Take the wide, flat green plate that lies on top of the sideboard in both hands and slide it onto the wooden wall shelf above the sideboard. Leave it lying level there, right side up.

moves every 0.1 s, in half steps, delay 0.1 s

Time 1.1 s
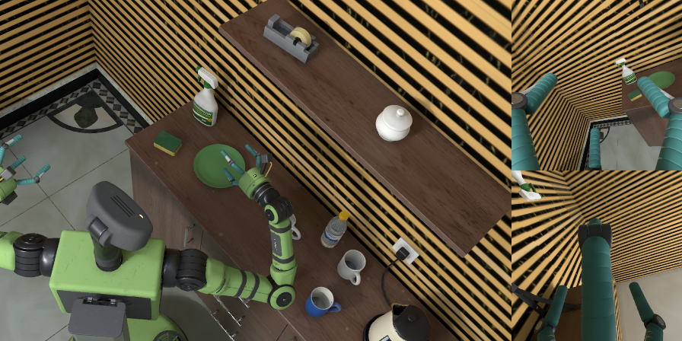C557 R539849487438507579422512438102e583903403 L407823458552507585585508447102e336874424

hold
R501510501502500496500 L508510512494504500500
R504526507503498489500 L519528529486510497500
R507548513506498480500 L533550551476518495500
R510564520510496475500 L544566568468522492500
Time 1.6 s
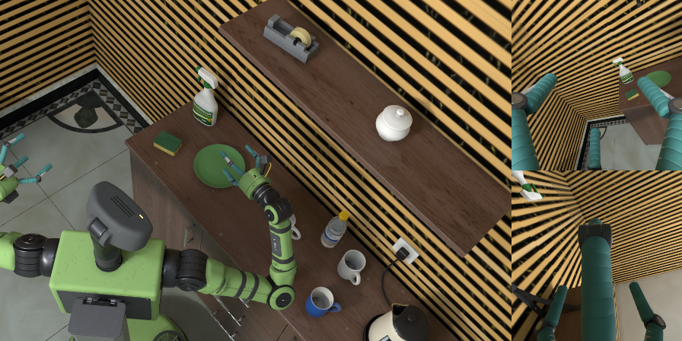C557 R539851487438508578423516438102e583904403 L408825460555510583583505445102e337874424

R512576522513496469500 L553580581461524493500
R513580523513496467494 L559586585458524493494
R512584522514496465500 L562592585456524491500
R512586522514496465491 L564596585456520491491
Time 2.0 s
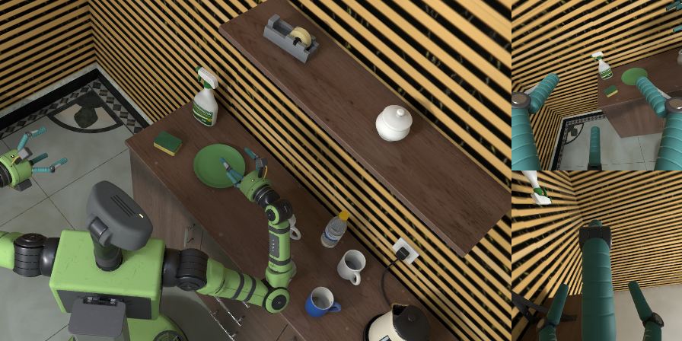C557 R541863490438513578428532438097e580909402 L417837472566524572575489435096e339880429

R513588523514496465500 L566598586455518490500e514510530
R513588523513496464492 L567598588454514491492e523514552
R515588522513496464500 L570600585455512492500e537526572
R515586522513498464492 L572600584455508492492e546538580
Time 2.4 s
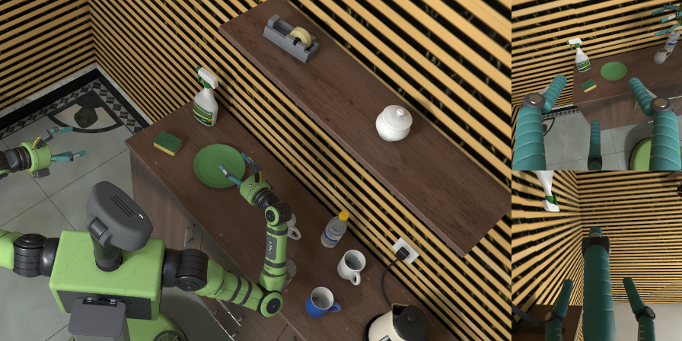C557 R543877494440519578438550440083e576915400 L427852486574536557567469433083e341882433

R515586522513498464500 L573602580458504493500e556546579
R515584522514498465492 L576602577458502493492
R513584520514496465500 L578602573459500491500
R515584519513496467491 L579604571459498491491
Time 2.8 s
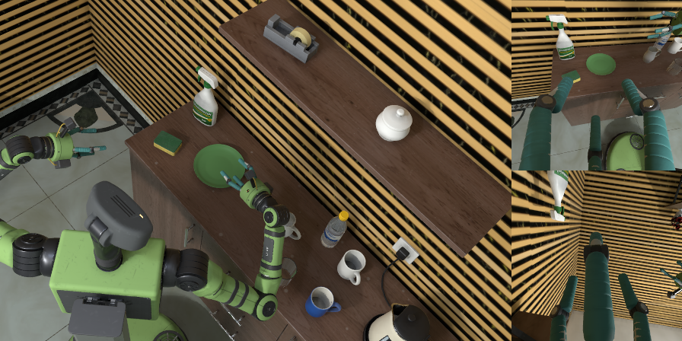C557 R545890497443524578450565443068e572919398 L439868499577545545563451440068e349889445

R515582519513496467500 L581604567461494490500
R515580519513498467491 L581604564462492489491
R515578516513498467500 L584606559464490487500
R515578516511498468490 L585606555464490487490
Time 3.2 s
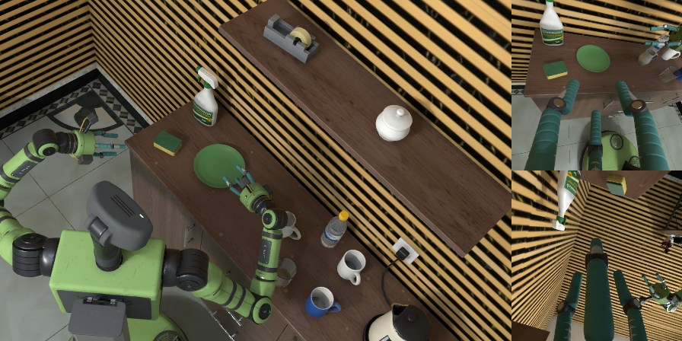C557 R547903501446528579464577448052e569922396 L452885509579549536561435454052e360897454

R514576515511498468500 L589606549465488486500
R514574515511498471490 L592608543468486486490
R514570515511498471500 L593608539470484485500
R512570513510498472495 L595608535471484483495
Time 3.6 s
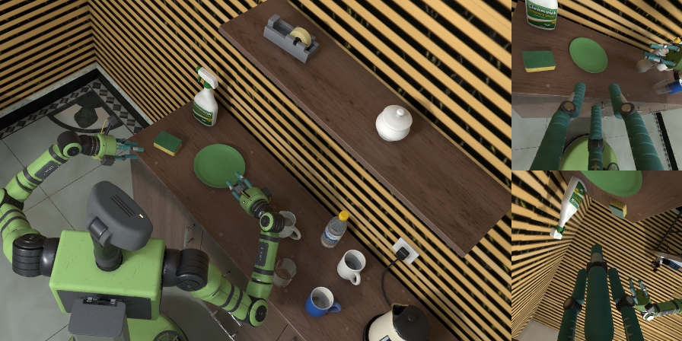C557 R550915503450532581479586453034e565925395 L466902517581550531558424471034e371906459

R514570515510498472500 L595608535471484483500
R512572516510498472500 L595608532472482482500
R511572517511498474500 L593608534475482482500
R509576519510498475500 L593610534475480482500
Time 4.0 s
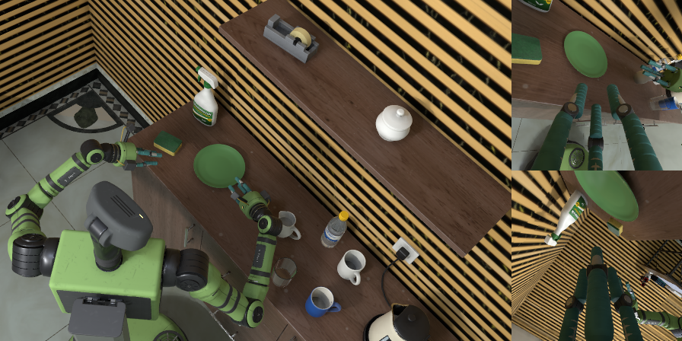C557 R552926506455535582493590458030e563927394 L481919522583547530552415488030e384914459

R506578521510498475500 L591610534477480481500
R505580526510498475500 L589610532478480479500
R499580528508498476500 L582608530481480482500
R497576530506500480500 L574600530484482482500
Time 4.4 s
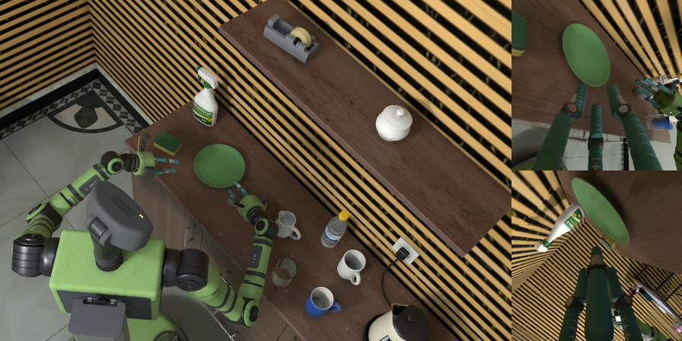C557 R553939509458536583506593463030e560930395 L496936527585542533543410504030e399922458

R495572529505500485500 L561588525488484487500
R493566528503500489500e472520526 L550576522491488490500
R492548524 L533554516495492494500
R494528514502500496500 L518532511
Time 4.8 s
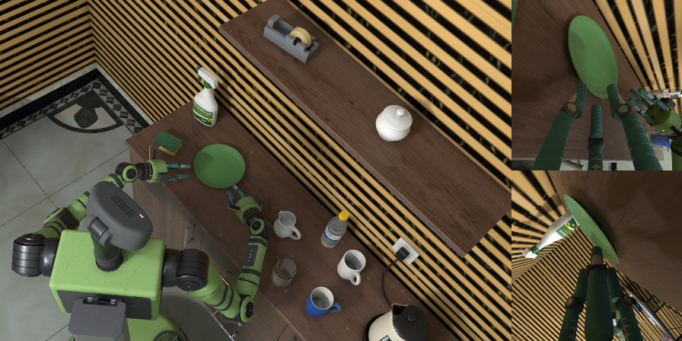C557 R552950514461537584514593466030e556932398 L506950531585538536536408514030e412924456

hold
hold
L500500500
hold
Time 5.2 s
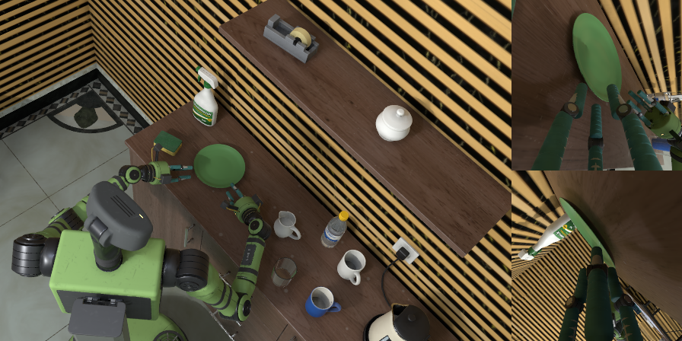C557 R551952515462537584516593466030e554934400 L507952532585538537535407515030e416924456

R501504501 L501504501
R498518507 L510518505
R495532515 L517532509499500499500
R492542524 L525540515
R492540529 L529540517
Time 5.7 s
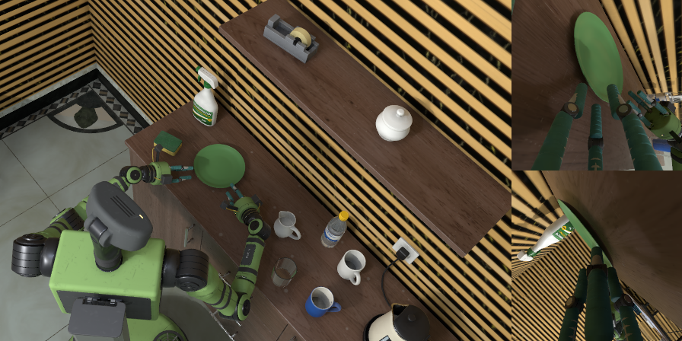C557 R551954516462537584515593466030e553934401 L508954532585538537534407515030e418924456

R487530533 L533530518500498500500
R486516535 L535518517
R485508530 L532508514
R488506525 L526504511
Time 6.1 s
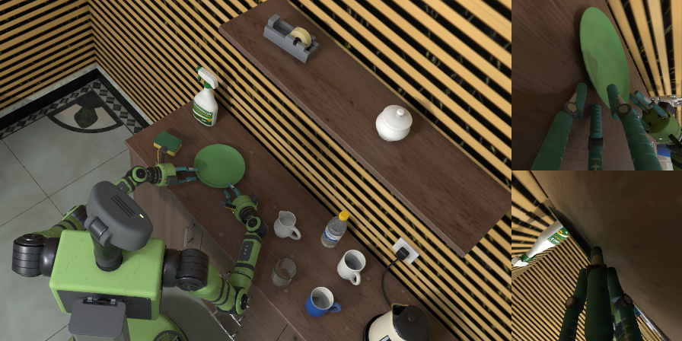C557 R550959521461537584515593466030e551935406 L513960535585537537534407515030e427920458

R494506520 L517504509
hold
hold
R498506507500500500470 L504502502500500500470
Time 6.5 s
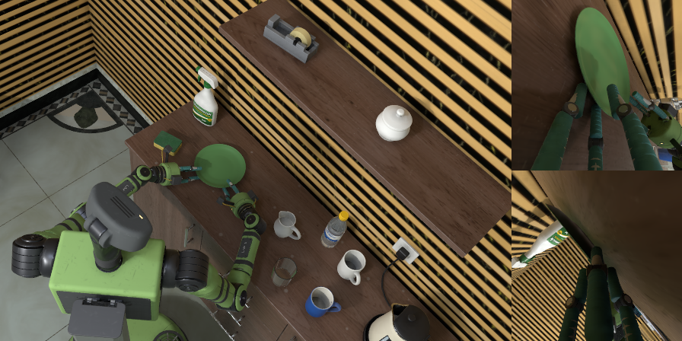C557 R548959523461537584515593466030e551935408 L516960536585537538534407515030e432917459

hold
hold
R499498501500500500500
hold
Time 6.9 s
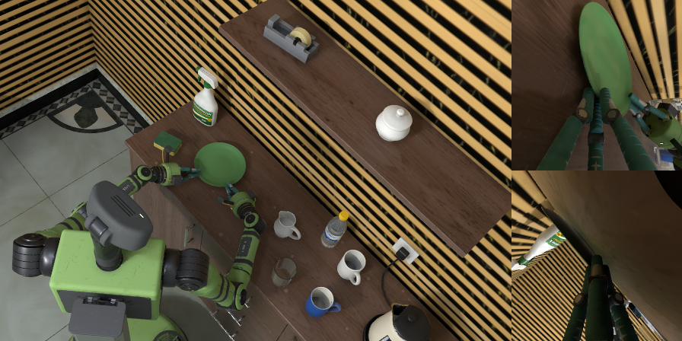C557 R548961524462538584515593466008e551935409 L516961537584538538535407515009e432917459

hold
R497498500
hold
hold
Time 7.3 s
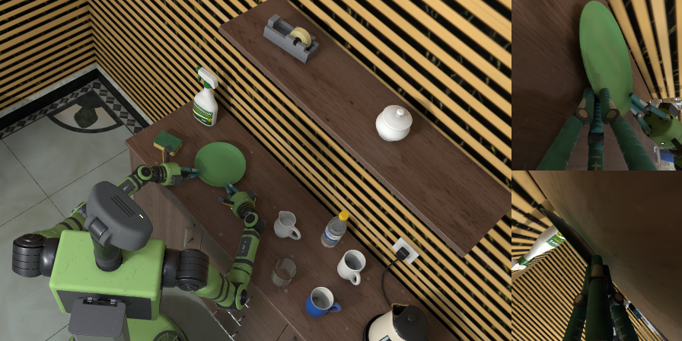C557 R548960524462538584516592465007e551935409 L516961536584538538535408515009e432916459

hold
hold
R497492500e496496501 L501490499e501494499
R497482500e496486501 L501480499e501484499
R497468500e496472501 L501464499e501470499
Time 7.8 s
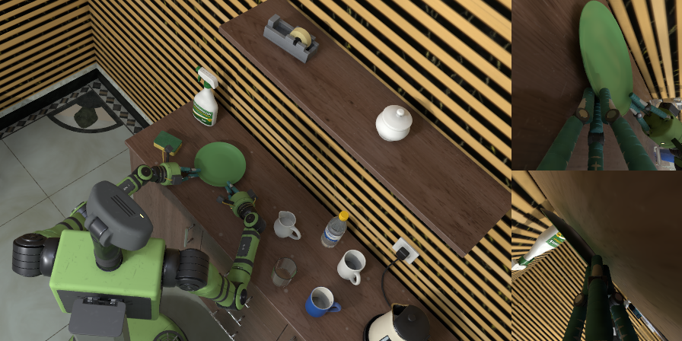C557 R548960524462538584516592465007e551935409 L516960537584538538535408515009e432916459

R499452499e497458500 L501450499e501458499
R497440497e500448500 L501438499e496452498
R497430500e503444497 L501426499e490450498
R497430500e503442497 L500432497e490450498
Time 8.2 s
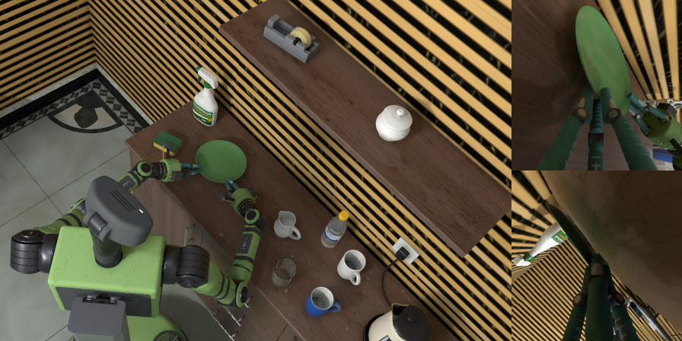C557 R548953524462538584515592465011e550929409 L517953537585538538534407516012e432910459

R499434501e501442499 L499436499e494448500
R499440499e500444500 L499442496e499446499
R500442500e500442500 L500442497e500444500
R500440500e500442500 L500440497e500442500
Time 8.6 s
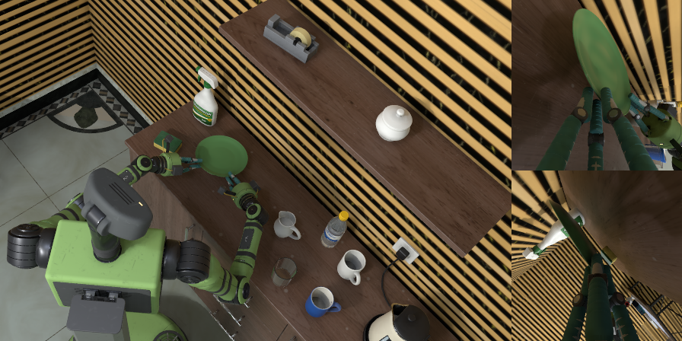C557 R548943524462538584515592465011e551920409 L516943537585537538534407516012e431902459

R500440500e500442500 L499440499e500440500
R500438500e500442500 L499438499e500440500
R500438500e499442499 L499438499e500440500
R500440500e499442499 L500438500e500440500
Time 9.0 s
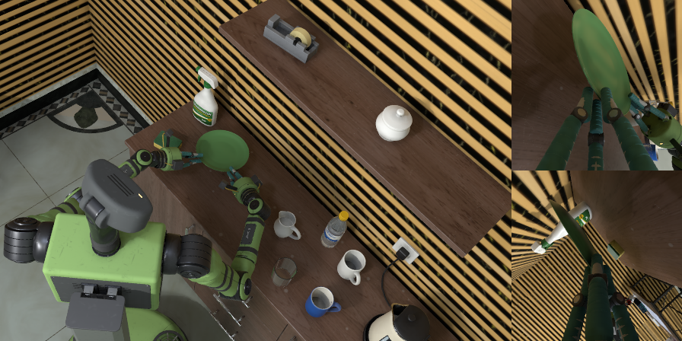C557 R548933524461538584515593465011e551911409 L516933537585537538534407516012e431893459

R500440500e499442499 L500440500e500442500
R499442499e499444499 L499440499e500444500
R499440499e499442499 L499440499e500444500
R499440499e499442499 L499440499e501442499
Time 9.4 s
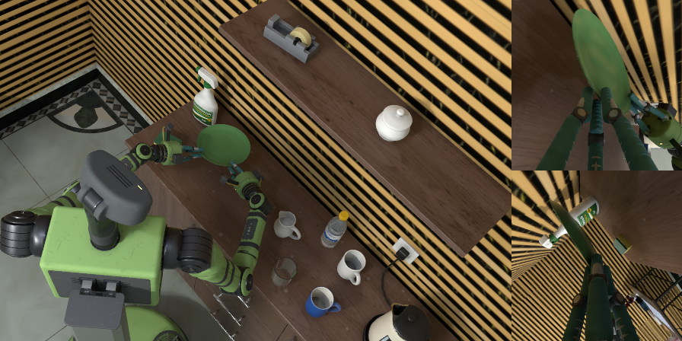C557 R548924524461538584515593465011e551901409 L516924537585537538534407515012e431883459

R500440500e500442500 L499440499e501440499
R499444499e500442500 L501438499500500497500e503440500
R499446499e497444500 L501440499e503442500
R499452499e494444500 L501448499e507440499
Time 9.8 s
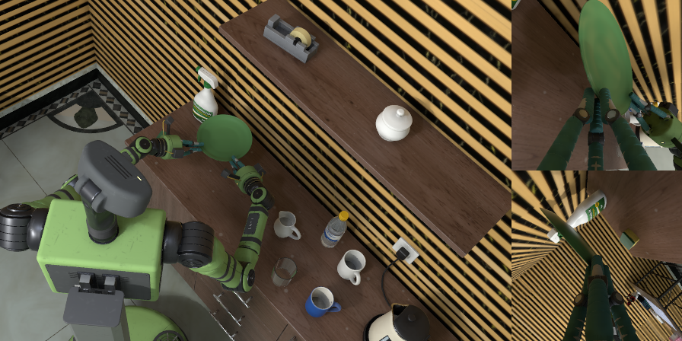C557 R548914524462538584515593465008e551892409 L516915536585538537535408515008e431874459

R499462499e493454501 L500458500e510448499
R499476499e496470501 L500472500e510464499
hold
hold
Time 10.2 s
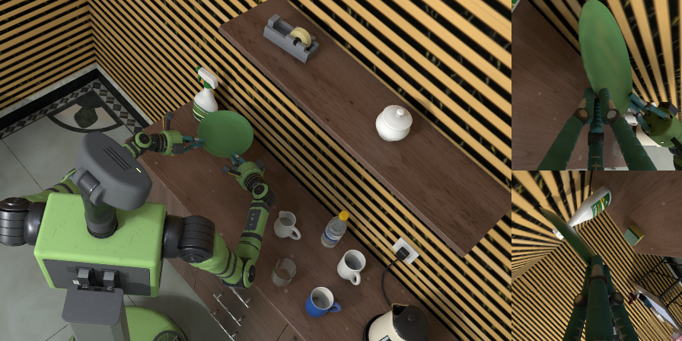C557 R548909524462538584515593465007e550884409 L516909536585538537535408515008e432865459

hold
hold
hold
R499494496 L500492497
R498476486 L498474489
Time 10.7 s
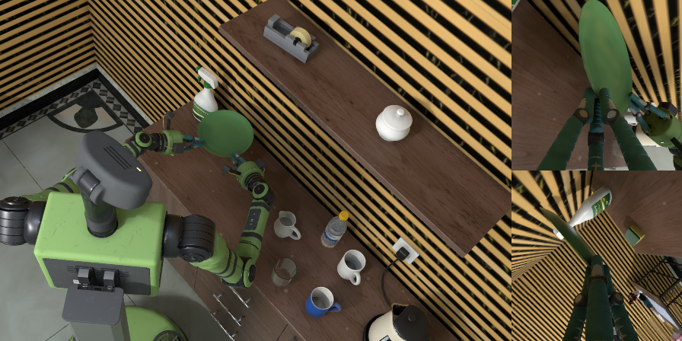C557 R548909524462538584515593465007e550884409 L516909537585538537535408515008e432864459

R497454476501498499500 L497454473500496497500
R495426459500496500500 L495426456
R494404446500494500500 L493404439499494496500
R493386436501492501500e538478446 L492384426499494496500
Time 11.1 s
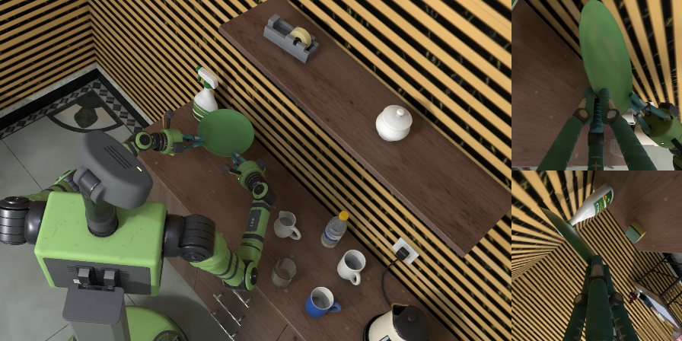C557 R548903522462538584516592465007e552883405 L516904534584539538535408515008e426868458

R493376430501492501500e540474449 L492374420497494497500
R493370430501492501500e540470452 L492368418497494497500
R493368430500492500500e543466458 L492366420497494497500
R493366430500492500500e541464465 L492364420499494496500
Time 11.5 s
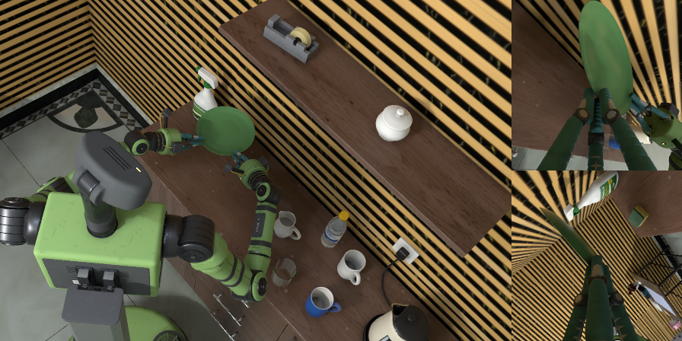C557 R547885511459539582516592465007e559879397 L515885522583539540535408517008e415874454

R493366430 L493364422499494496500e512510486
R493366430500494500500 L493364422499496496500
R494366432500494500500 L495364423496496496500
R496366433500494500500 L496364425497496497500
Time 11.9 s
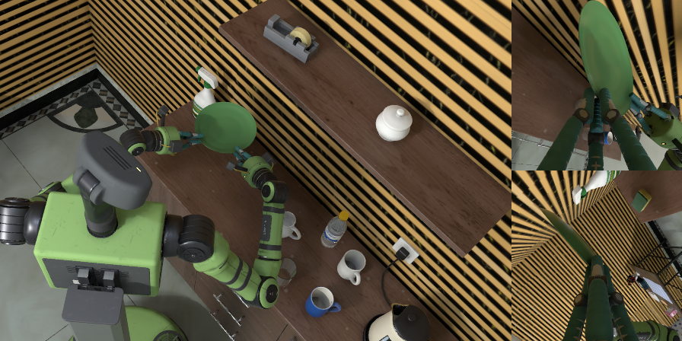C557 R546864500456540581518592465007e566873391 L514864510581539543534408519008e416876452

R496364433500494500500 L497364426497496497500
R499364433501494501500 L497362426499496496500
R499362433 L500362426e545438551
R500362432501496501500 L500360426499496496500e529410573
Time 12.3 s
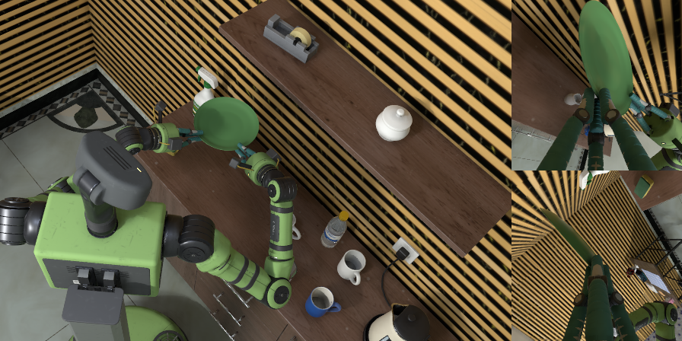C557 R546843489454541579519591464007e573865391 L513843498580540545534408521008e423872455

R501362434500496500500 L502360428e515380590
R503360435 L504360431497498497500e513356591
R504360436 L507360431e509338584
R508358438 L511360435e510324570
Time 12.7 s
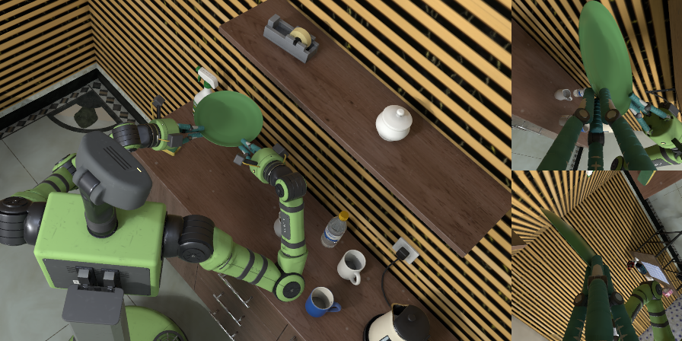C557 R546821478452541577519591463007e581855394 L513822487579540546533408522008e427855468

R512356440 L515358437499500496500e508316553
R524356443501500499500 L528358445497504494500e514318530
R535356449501504499500 L539358454497506494500e518330511
R557368461501508499500 L565370470497510494500e527354494
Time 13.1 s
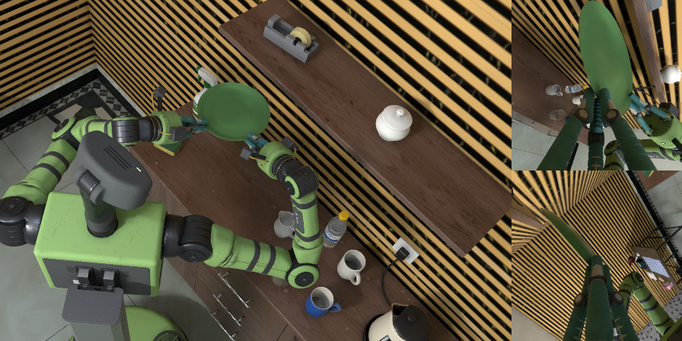C557 R549800469452542577520591463007e588839399 L516800477579540546533409523008e429826478

R582384474501512499500 L588388487497514494500e528372483
R607412492500516500500 L614418509497518494500e529392476
R621442508500518500500 L632448525497520494500e532406470
R622472521500520500500 L634476540497520494500e531424469
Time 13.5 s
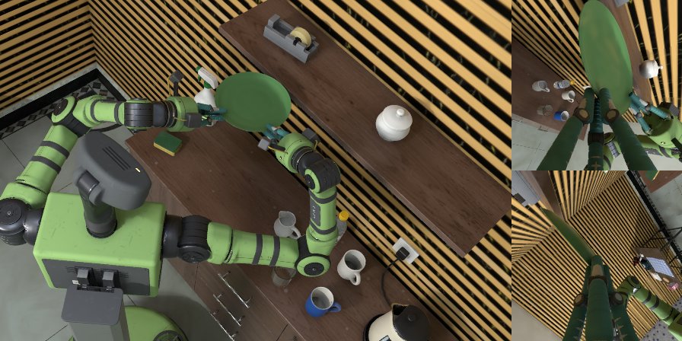C557 R560781464457543579518590461007e592823400 L527781474582541540534409523008e433803476

R616494529501518499500 L628496545500518494500e537434466
R601506530503516500500 L613508546500516494500e540450466
R585512528503512500500 L595514541500512494500e541462468
R567514523501510501500 L575514534500510494500e542480472
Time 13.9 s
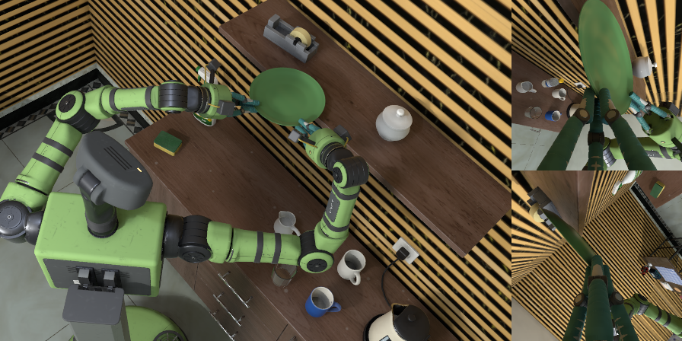C557 R579778467466544583515590458007e592820401 L548779481586541530536409520008e439792471

R550512519500508500500 L560514527e539490475
R533510513 L539510519502504496500e529496484
R518504508 L524506511
R506500503503500500500 L510502505500500497500
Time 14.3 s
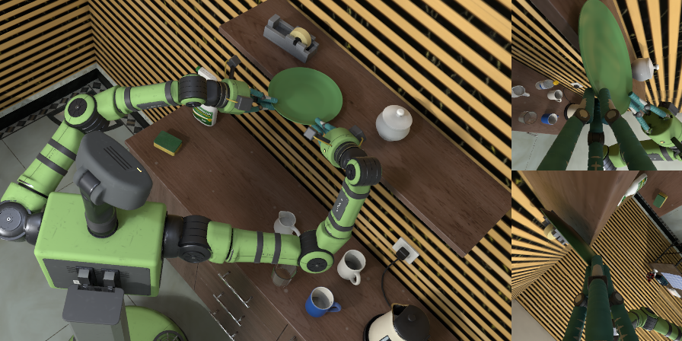C557 R589780470470545584512589457007e592820401 L558782486588540526536409519008e445789466

R499500501
hold
hold
R497506500 L501506499
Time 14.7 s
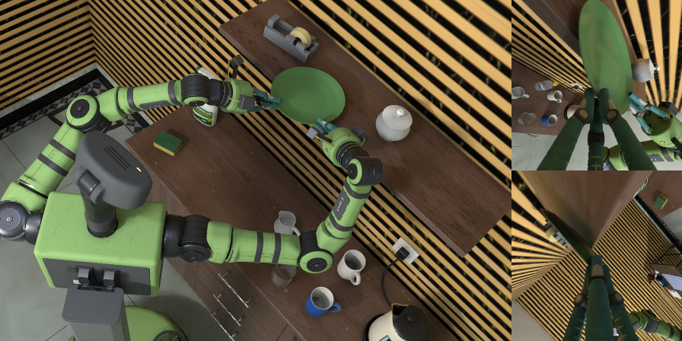C557 R590781471471545585512589457007e592820401 L559782486588540526536409518008e446788466

R499512501504500502500 L503512500501500499514
R499512501
hold
hold
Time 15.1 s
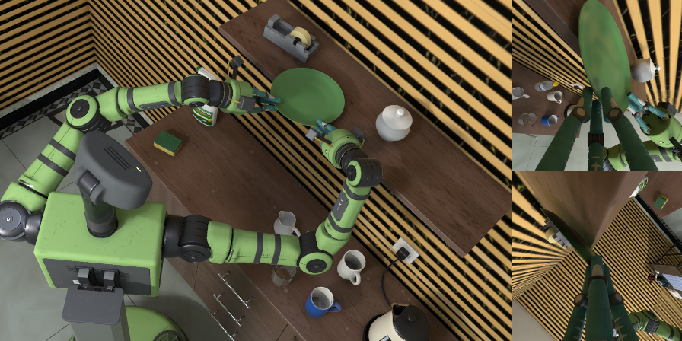C557 R590782471471544585512590457007e592822401 L560782486588540526536408518020e446789466

R501498499 L494504500
R513498499501506501500 L482500498
R528498501501516501500 L466498493
R544498506501528501500 L447494486
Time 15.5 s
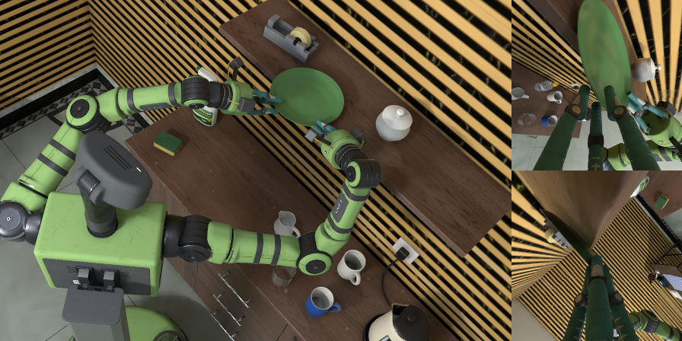C557 R590783471471544585511590458007e592823400 L559783486588539526536408518022e445789467

R553498514501534501500 L434490482499500501540
R553498522503538500500 L429488481499500501540
R550498530503536500500 L433486483500500500540
R544498536501534499500 L454492488500500500540
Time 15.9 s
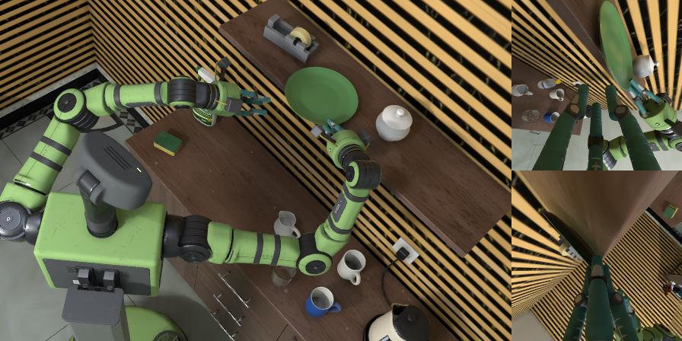C557 R597783473485544589504590457007e592823400 L550782483588539526536408518033e436788471

R537498537501530501500 L475496493500500500540
R530498532501524501500 L492500497499500501539
R524500527503520500500
R516500518
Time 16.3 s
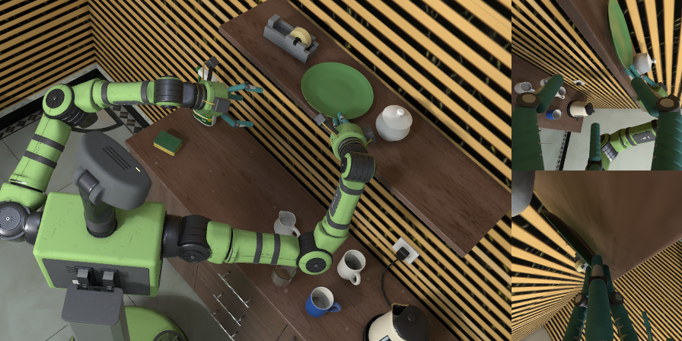C557 R603783478500544590496590456007e592821401 L544781482588539526535408518099e431788472

hold
hold
hold
hold
